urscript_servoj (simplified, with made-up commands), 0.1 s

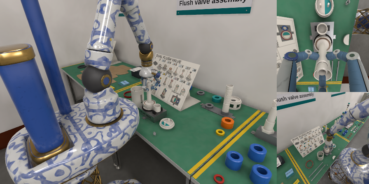R joints -14 20 4 129 -4 31 -127, 390 108 161, 1 0 -100, -85 53 -1, 21, tips 0 -19 131, 15 8 131, -17 8 131. Torso joints 586. Base. Camera -153 -575 593, 51 74 -45, 80 -60 -8
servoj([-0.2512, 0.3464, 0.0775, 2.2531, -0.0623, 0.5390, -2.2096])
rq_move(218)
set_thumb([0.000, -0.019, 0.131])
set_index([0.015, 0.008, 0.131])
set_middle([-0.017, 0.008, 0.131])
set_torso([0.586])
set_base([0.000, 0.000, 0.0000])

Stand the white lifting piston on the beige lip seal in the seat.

servoj([-0.2519, 0.3634, 0.0771, 2.2545, -0.0627, 0.5251, -2.2088])
rq_move(245)
set_thumb([0.000, -0.022, 0.141])
set_index([0.010, 0.006, 0.138])
set_middle([-0.011, 0.007, 0.138])
set_base([0.000, 0.000, -0.0004])
